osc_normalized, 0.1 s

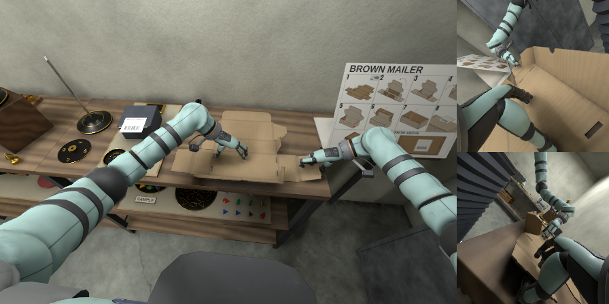R 472 -222 7, -1 28 -96, -2 96 28, 25, tips 13 14 90, 13 66 91, 5 37 62. L 496 46 13, 1 -4 -100, -2 100 -4, 81, tips 13 10 103, 18 -90 104, 4 -90 106. Base. Head 6 50. Camera 97 9 578, 59 7 -80, 10 -99 -1

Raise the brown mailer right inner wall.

[-0.003, 0.025, 0.030, -0.023, -0.003, 0.001, 0.38, 0.000, 0.000, 0.000, 0.000, 0.000, 0.000, 0.000, 0.000, 0.000, 0.000, 0.000, 0.000, 0.000, 0.000, 0.000, -0.99, 0.000, 0.000, 0.000, 0.000, 0.000, 0.000, 0.000, 0.000, 0.000, 0.000, 0.000, 0.000, 0.000, 0.000]
